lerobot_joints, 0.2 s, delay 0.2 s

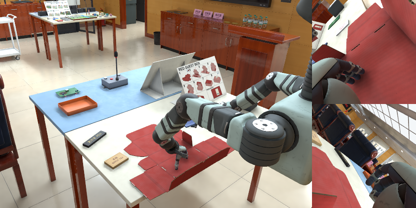R joints 82 33 43 69 -30 -5 -81, 633 -131 887, 37 37 -85, 61 59 53, 30, tips 13 10 91, 13 69 92, 5 37 63, -9 34 55. L joints 90 -9 -10 64 -46 -6 -47, 507 28 794, -8 -6 -99, -29 96 -3, 81, tips 13 6 104, 18 -88 104, 4 -88 106, -11 -89 102. Torso joints 797. Base. Camera -193 806 1629, 67 -59 -45, -65 -76 2
{"right_j1.pos": 82.4, "right_j2.pos": 33.4, "right_j3.pos": 43.2, "right_j4.pos": 68.9, "right_j5.pos": -30.0, "right_j6.pos": -4.9, "right_j7.pos": -80.7, "right_grip.pos": 37, "right_thumb_x.pos": 13.2, "right_thumb_y.pos": 10.3, "right_thumb_z.pos": 91.0, "right_index_x.pos": 12.8, "right_index_y.pos": 68.7, "right_index_z.pos": 92.3, "right_middle_x.pos": 5.1, "right_middle_y.pos": 36.6, "right_middle_z.pos": 62.5, "right_ring_x.pos": -8.6, "right_ring_y.pos": 34.2, "right_ring_z.pos": 55.4, "left_j1.pos": 90.0, "left_j2.pos": -9.0, "left_j3.pos": -9.5, "left_j4.pos": 63.6, "left_j5.pos": -46.3, "left_j6.pos": -6.4, "left_j7.pos": -47.2, "left_grip.pos": 100, "left_thumb_x.pos": 13.2, "left_thumb_y.pos": 6.3, "left_thumb_z.pos": 103.6, "left_index_x.pos": 17.7, "left_index_y.pos": -87.6, "left_index_z.pos": 104.4, "left_middle_x.pos": 3.5, "left_middle_y.pos": -88.1, "left_middle_z.pos": 105.5, "left_ring_x.pos": -10.6, "left_ring_y.pos": -88.7, "left_ring_z.pos": 102.1, "t1.pos": 797.4, "forward.pos": 0.0, "left.pos": 0.0, "turn_left.pos": 0.0}

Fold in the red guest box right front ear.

{"right_j1.pos": 82.2, "right_j2.pos": 33.2, "right_j3.pos": 43.3, "right_j4.pos": 68.3, "right_j5.pos": -29.9, "right_j6.pos": -5.2, "right_j7.pos": -80.4, "right_grip.pos": 99, "right_thumb_x.pos": 14.2, "right_thumb_y.pos": -9.8, "right_thumb_z.pos": 104.0, "right_index_x.pos": 17.2, "right_index_y.pos": 88.9, "right_index_z.pos": 104.4, "right_middle_x.pos": 3.3, "right_middle_y.pos": 84.5, "right_middle_z.pos": 106.6, "right_ring_x.pos": -10.5, "right_ring_y.pos": 83.0, "right_ring_z.pos": 102.9, "left_j1.pos": 88.6, "left_j2.pos": -9.3, "left_j3.pos": -9.5, "left_j4.pos": 61.8, "left_j5.pos": -44.8, "left_j6.pos": -7.6, "left_j7.pos": -46.1, "left_grip.pos": 99, "left_thumb_x.pos": 13.2, "left_thumb_y.pos": 4.3, "left_thumb_z.pos": 103.7, "left_index_x.pos": 17.7, "left_index_y.pos": -87.0, "left_index_z.pos": 104.8, "left_middle_x.pos": 0.1, "left_middle_y.pos": -89.1, "left_middle_z.pos": 106.5, "left_ring_x.pos": -10.6, "left_ring_y.pos": -88.1, "left_ring_z.pos": 102.1, "t1.pos": 796.7, "forward.pos": -0.1, "left.pos": 0.0, "turn_left.pos": 0.0}
